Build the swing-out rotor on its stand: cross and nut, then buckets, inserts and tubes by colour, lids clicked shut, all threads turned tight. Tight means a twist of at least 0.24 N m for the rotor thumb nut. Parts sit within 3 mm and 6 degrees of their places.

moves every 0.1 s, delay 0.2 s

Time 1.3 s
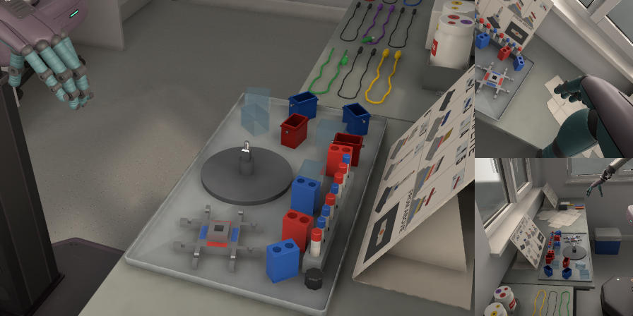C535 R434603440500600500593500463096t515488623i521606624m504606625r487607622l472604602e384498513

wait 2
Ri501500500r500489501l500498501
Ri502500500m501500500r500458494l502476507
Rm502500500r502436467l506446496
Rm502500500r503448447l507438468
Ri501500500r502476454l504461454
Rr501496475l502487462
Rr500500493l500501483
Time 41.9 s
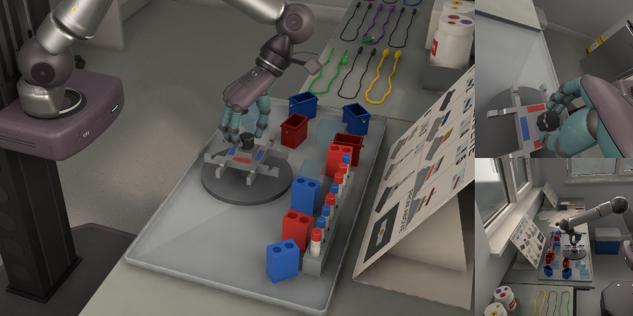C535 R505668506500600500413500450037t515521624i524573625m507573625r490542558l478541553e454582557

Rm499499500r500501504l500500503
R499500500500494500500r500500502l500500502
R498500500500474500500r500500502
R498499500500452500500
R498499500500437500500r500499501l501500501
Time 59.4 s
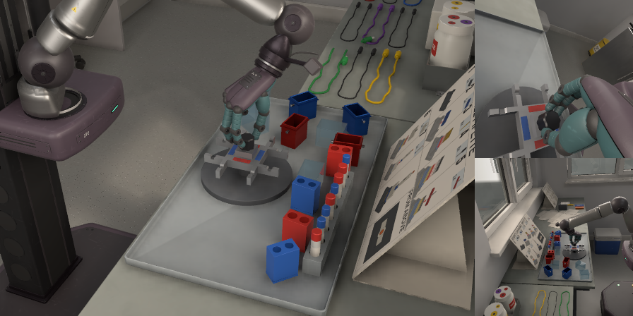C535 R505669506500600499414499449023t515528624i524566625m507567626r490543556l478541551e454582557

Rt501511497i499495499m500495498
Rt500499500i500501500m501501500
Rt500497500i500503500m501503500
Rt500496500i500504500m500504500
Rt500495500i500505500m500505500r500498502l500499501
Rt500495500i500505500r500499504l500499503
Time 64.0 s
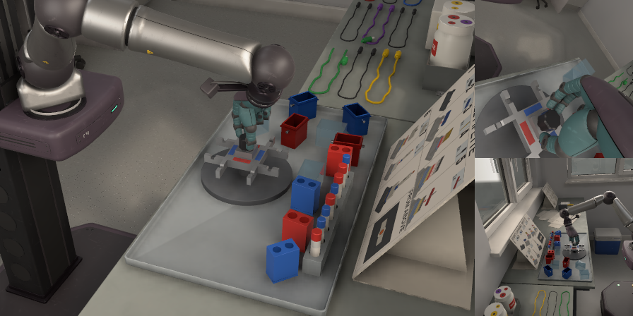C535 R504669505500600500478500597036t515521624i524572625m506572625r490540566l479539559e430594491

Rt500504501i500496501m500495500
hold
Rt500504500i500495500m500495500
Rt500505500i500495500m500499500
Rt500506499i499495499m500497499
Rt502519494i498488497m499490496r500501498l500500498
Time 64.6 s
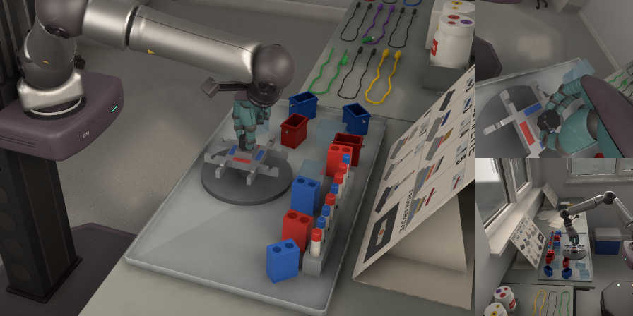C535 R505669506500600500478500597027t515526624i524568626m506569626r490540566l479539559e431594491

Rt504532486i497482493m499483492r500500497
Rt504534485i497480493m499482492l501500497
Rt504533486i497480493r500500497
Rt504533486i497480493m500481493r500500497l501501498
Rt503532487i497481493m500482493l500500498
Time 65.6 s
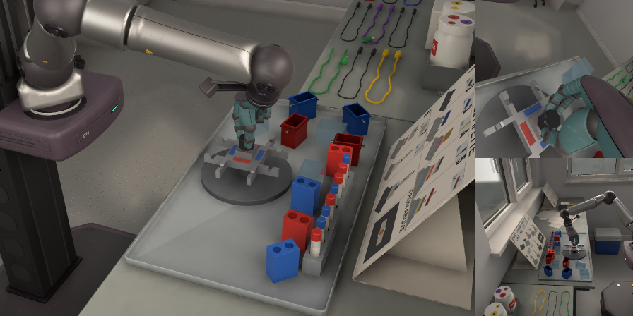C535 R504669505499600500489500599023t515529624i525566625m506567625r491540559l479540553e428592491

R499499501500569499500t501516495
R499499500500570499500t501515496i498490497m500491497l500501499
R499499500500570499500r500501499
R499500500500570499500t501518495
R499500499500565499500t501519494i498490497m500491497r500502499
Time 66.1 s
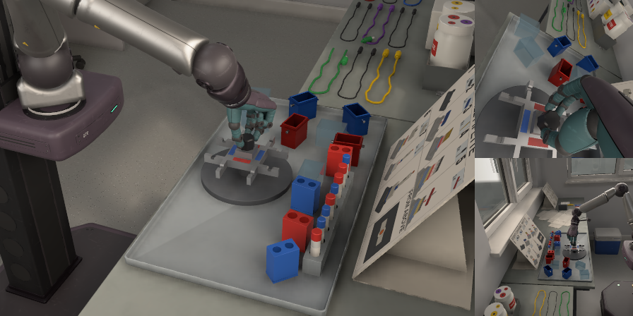C535 R504669506499600500574501567023t515527624i524565625m506566625r490541557l478542551e411576504

R499500499499556499500t501520494
R499499499499548499500i498489497m500490496
R499499499499542500500t502522493i498488497m500489496
R499499499500538499500
R499499499500534499500e509494540
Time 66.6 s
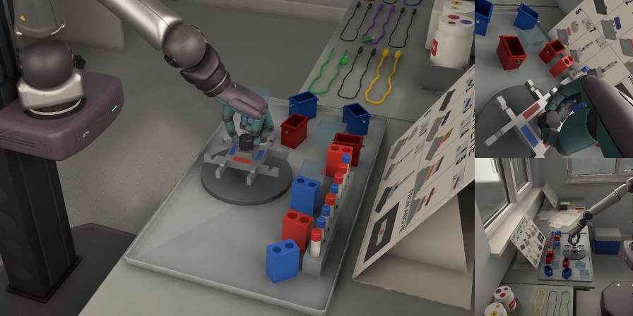C535 R504669506499600500600501494023t515528624i525566626m506567625r490543556l478542551e410565528

R499499500500532499500
R499499500500530500500t502520493i497489496m500490496e509498529
R499499500500531500500t502519494
R499499499500534500500t502518495i498490497
R499499499499537499500t502521494i498488497m500489496
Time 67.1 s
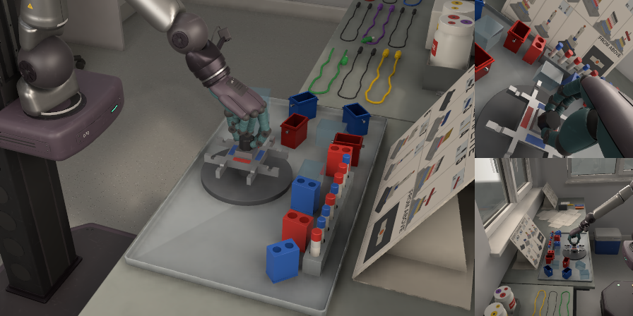C535 R504669506499600500587501451023t515528624i524566625m506567625r490543556l478542551e414563543

R499499499499539499500t502524492i498486496m500487495
R499499499499547499500t502523492
R500499499499557500500t502521493i498487496m499488496
R500499499499565500500t502520493i497488496m499489496
R500499499499569500500t502519494m499490496e549519514
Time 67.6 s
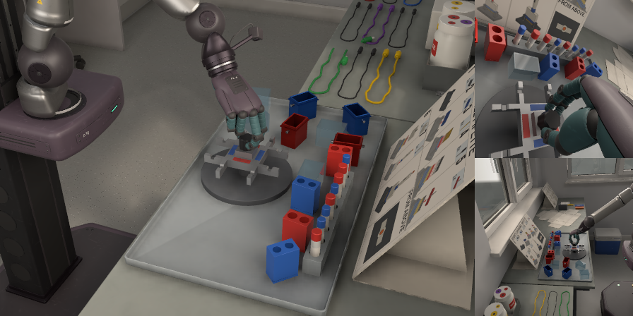C535 R504669506499600501544501410023t515528624i525565626m507567625r490543556l478542551e422565552

R499499499499570499500t502519494i498490497m500491497
R498499499499571500500t502520494
R498499500500571500500t502521493
R499499500500570500500
R499499500500554500500
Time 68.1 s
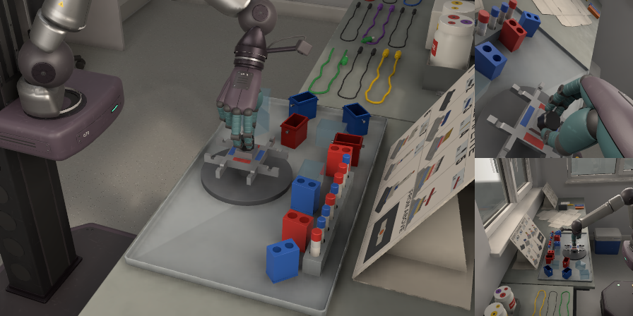C535 R505669506500600499449500414023t515528624i525565625m506566625r490543556l478542551e443574556

R499499500501532500500t502520494
R499499500501514500500
Rt502518494
Rt502518495
hold
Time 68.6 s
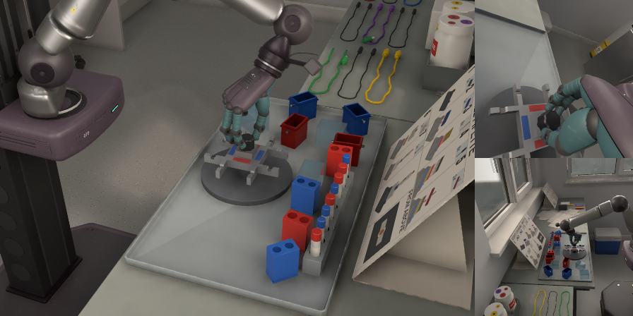C535 R505669506500600499415500447023t515528624i525565625m506567626r490543556l478542551e453581555

Rt501512497i498494498m500494498
Rt500503500i500499500m500499500
Rt500499500i500502500m500502500
Rt500497500i500503500m500504500
Rt500494500i500506500m500505500r500500501l500500501
Rt500494500i499506500m500505500r500498504l501498503
Rt500497500m500502500r500499503l501497504
Ri499501499r500498506l500499503
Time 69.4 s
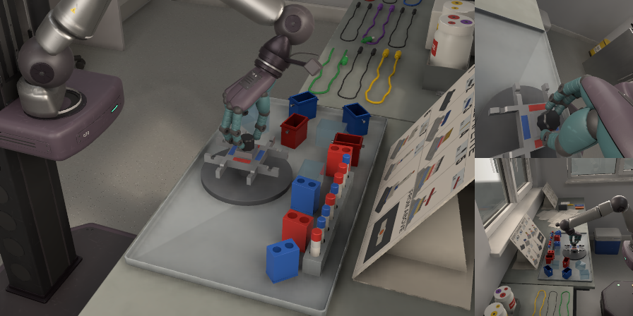C535 R505669506500600500415500447033t515523624i525570626m506572626r490543557l478542552e453581555

Rl501498503
Ri500499500r500500504l500500504
R498500499500494500500r500500502
R498500499500474500500r500500502l500501503
R498499500500454500500r500500502
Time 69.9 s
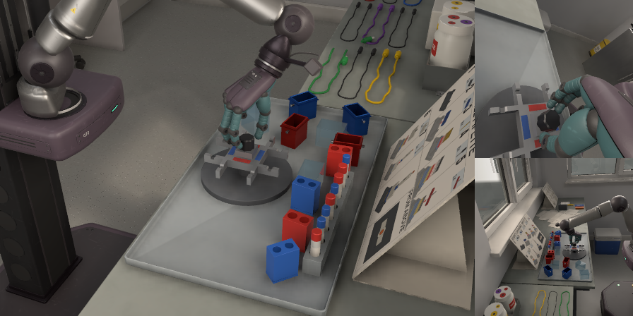C535 R505669506500600500415500447036t515521624i524573625m506573626r490541563l479539557e453581555

R498498500500439500500r500500502
R498498501500434500500
R498499501500432500500
R498500501500431500500
R498500500500431500500
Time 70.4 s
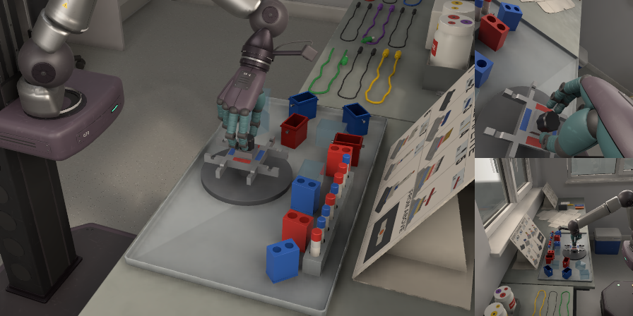C535 R505669506500600500467500405036t515521624i524572626m506573626r490540566l479540560e436570556

R498500500500434500500
R498499500499442499500
R498499500500449499500
R498499500500455499500
R499499499500461499500
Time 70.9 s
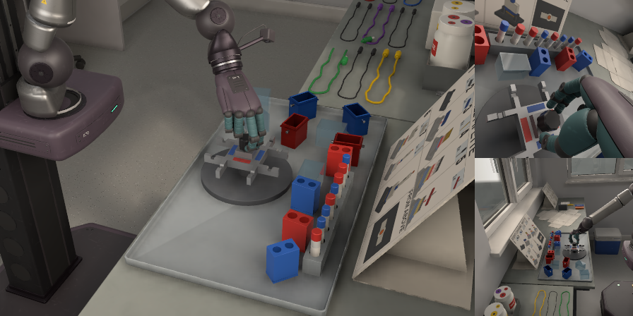C535 R504669506499600500555501417036t515521624i524572626m506573626r490540566l479540560e419564550

R499498498500466499500
R499498498500469499500
R499498498500470500500
R499499498499469500500e490503469
R499499499500467499500
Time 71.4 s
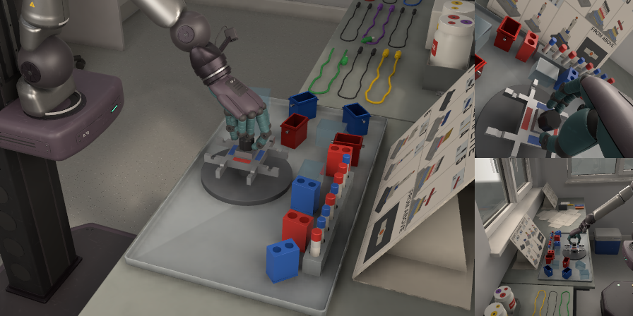C535 R504669506499600500590501455036t515521624i524572626m506573626r490540566l479540560e413563540

R499499499500465499500
R500498499501464499500
R500498499500459499500
R500498499501449499500e498521443
R499499499501439499500
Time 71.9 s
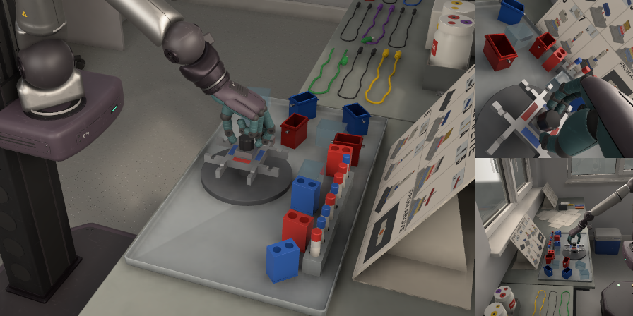C535 R504669506499600500600501501036t515521624i524572626m506573626r490540566l479540560e409566523

R499499499501434499500
R499499499500432499500
R499500498500432500500
R499500498500431501500
R499501499500431501500
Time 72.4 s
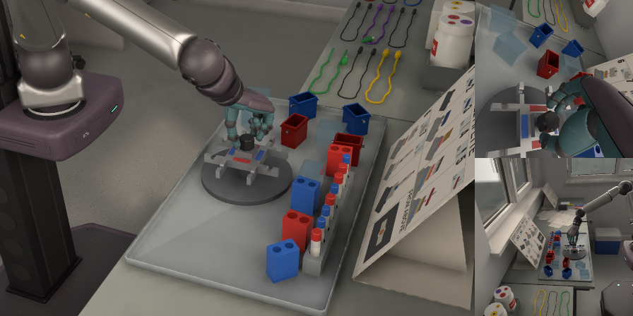C535 R505669506500600500564500577036t515521624i524572626m506573626r490540566l479540560e414580500

R499501500500443501500
R499501500500464501500
hold
hold
hold
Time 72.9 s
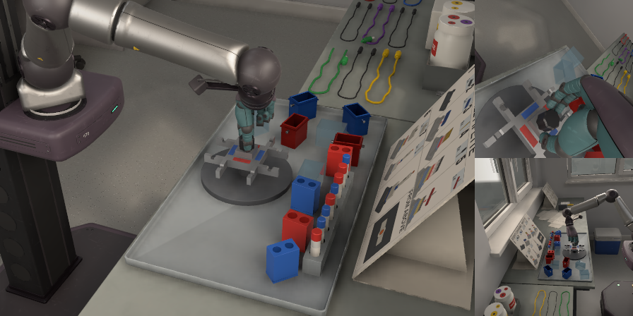C535 R505669505500600500492500600036t515521624i524572626m506573626r490540566l479540560e428592491

hold
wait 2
Rt500505500i500494500m500494499
hold
Ri500494500m500494500
Rt500504500i500499500m500500499
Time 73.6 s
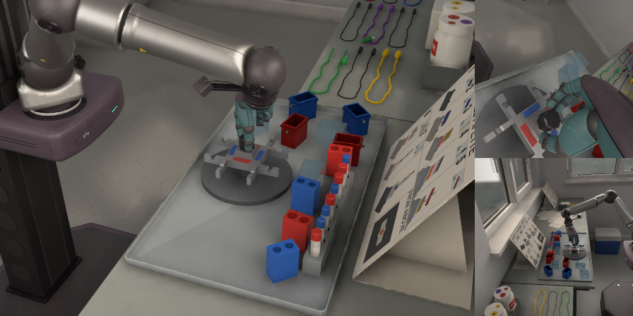C535 R504669505500600500489500599031t515524624i524570626m506570625r490540566l479540560e428592491

Rt501506499i499495499m500496499
Rt503524492i498486496m499488495r500500498l500500498
Rt505538482i497478492m499479491r500500497
Rt505541480i497476491m499478490l501500497
Rt505539481r500500497
Rt505536484i496478492m500480492r500500497l501501498
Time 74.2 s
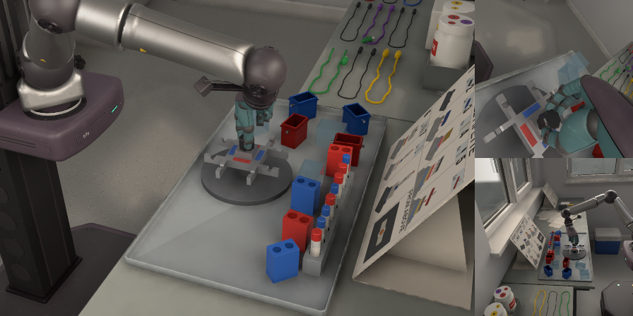C535 R505669505500600500489500599022t515530623i525566625m506567625r490540564l478540558e428592491

Rt504531487i495482494m500484494l501500498
Rt503525490i496485495m500487495r500500497l500500498
R499499500500511500500t502519494i497489497m499490497l500500498
R499499500500531500500t502513497i498491498m500493498r500501497l500500498
R499499500500550499500t502510497i498492498m500494498r500501497l500501498
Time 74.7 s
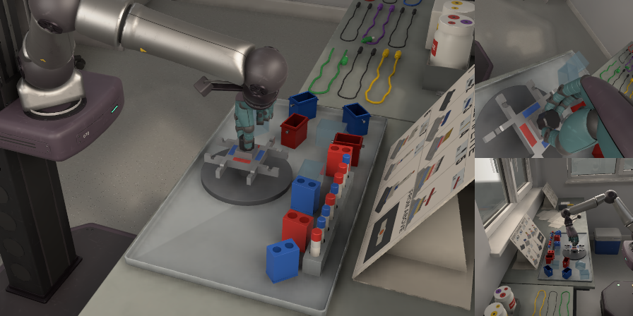C535 R505669506500600500490500599022t514529624i525566626m506567625r490540560l479540555e428592491

R499499500500561499500t502509498i498493498m500495498l500501498
R499499500500565499500t502508498i498494498r499501498l500501498
R499499500500567500500t501511497i498493498
R499499500500567500500t502518495i498490497m500492497r499502499l500501499
R498499500499567500500t502523492i498487496m500490496
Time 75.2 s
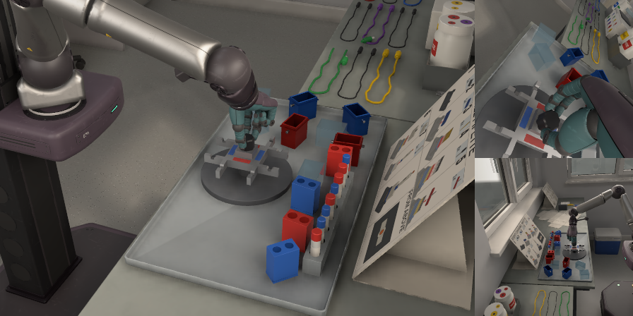C535 R504669506500600500558500582024t515527624i524566626m506566625r490541557l478541552e413578501

R498499500499562499500t503525491i498486496m499489496
R498499500499553499500
R499499500499546499500
R499499500499540499500t503523492
R499499500500536499500t503521493i497487496
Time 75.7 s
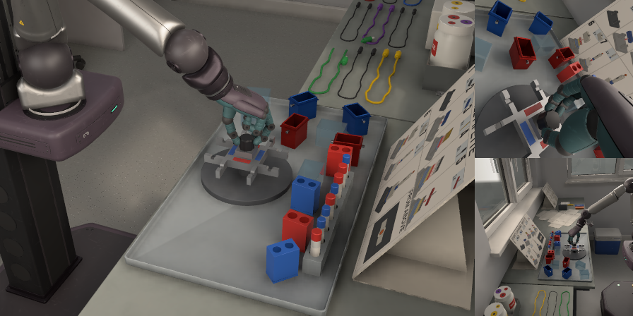C535 R504669506499600500600501508022t515529624i525565626m505566625r490543556l478542551e410566525

R499499500500533499500t503520494m500490497e509494537
R499499500500531499500t502519494i497488496m501491497
R499499500500530500500t502517495i497489497e510498529
R499499500500532500500t502516495m500492497
R499499500500534500500i498490497
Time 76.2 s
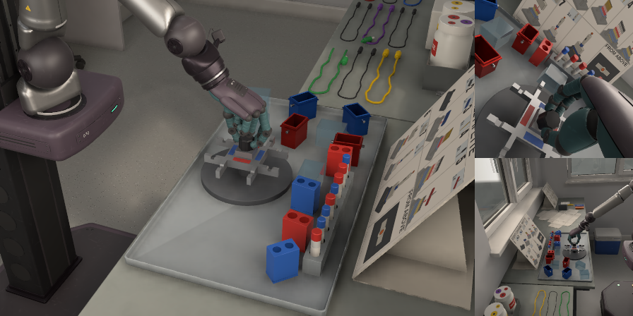C535 R504669506500600500592500460022t515529624i525566626m506566625r490543556l478542551e413563541

R499499500499537500500m500492498
R500499499499540500500t502517495i498488496m500492497
R500499499499548500500t502519494i498487496m500490497
R500499499499557500500
R500499499499564499500t503521493e541515516
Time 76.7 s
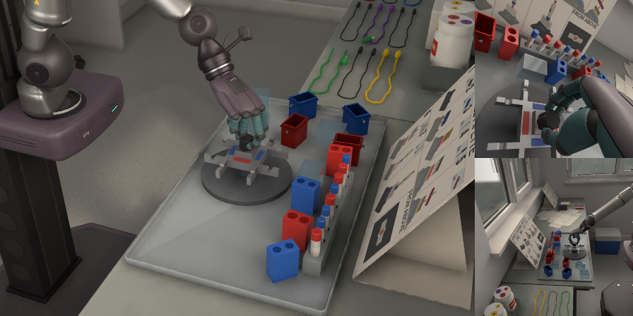C535 R504669506499600500562501421023t515528624i524566625m506566625r490543556l478542551e420564551

R500499499499566499500i497488496
R500499500499567499500t503520494m500492497
R499499500500567500500i497489497
R499499500500567500500t503520494i498490497
R499499500501562500500t506518495
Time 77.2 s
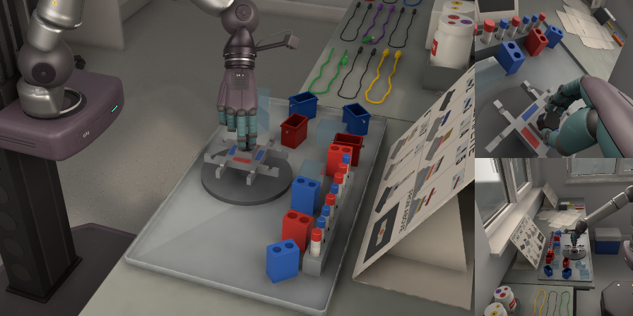C535 R505669506501600499478499403023t513528624i524565625m506566625r490543556l478542551e438572557

R499499500501544500500i498491497m500492497
Rt507517495m500493497
Rt507516495
Rt508516496
Rt509519495i498490497m500490497
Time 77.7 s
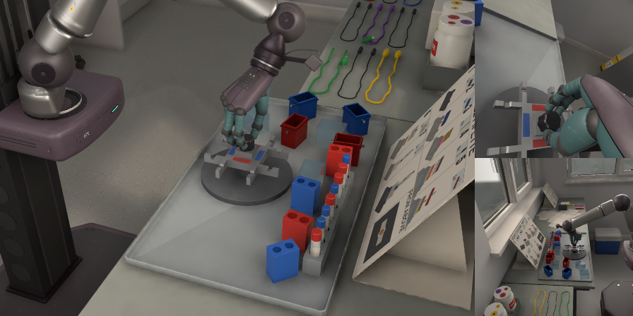C535 R505669506500600499423500437023t511528624i524565625m506567626r490543556l478542551e451580556

Rt509521494i498489497m500489496
Rt504510498i499495499m500495499
Rt499500500i500501500m499500500
Rt500497500i500502500m499502500
Rt500496500i500504500m499504500
Rt502494500i499506500m500505500r500499502l500499502
R499500500500500500500t503496500i499506499m500503499r501497504
